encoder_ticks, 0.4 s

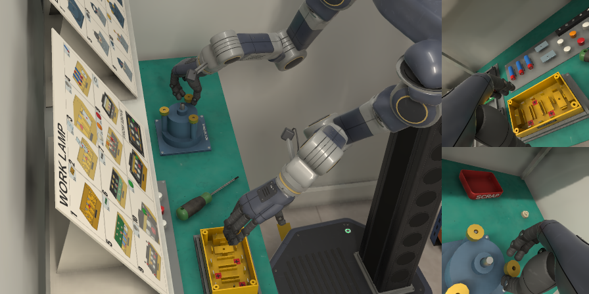R joints 48 28 -68 109 -10 -109 69, 453 -259 880, 0 0 -100, 60 -80 0, 28, tips 15 21 125, 24 63 125, 7 64 125, -10 41 66, -21 39 60. L joints -49 39 77 125 -18 -100 -44, 426 247 939, 0 0 -100, -100 0 0, 96, tips 15 12 123, 21 -106 124, 4 -106 125, -13 -107 122, -28 -104 102. Torso joints 581. Base. Camera 794 1168 2146, -21 -68 -70, -96 27 3
2595,2371,1271,3293,1937,812,2837,28,15,21,125,24,63,125,7,64,125,-10,41,66,-21,39,60,1488,2497,2919,3468,1845,912,1549,96,15,12,123,21,-106,124,4,-106,125,-13,-107,122,-28,-104,102,581,0,0,2048

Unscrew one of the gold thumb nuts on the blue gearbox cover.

2773,2355,1178,3351,2044,969,2596,0,21,69,102,20,43,116,5,44,115,-10,41,61,-20,40,55,1487,2497,2917,3468,1843,913,1550,96,15,12,123,21,-106,124,4,-106,125,-13,-107,122,-28,-104,102,581,0,0,2048
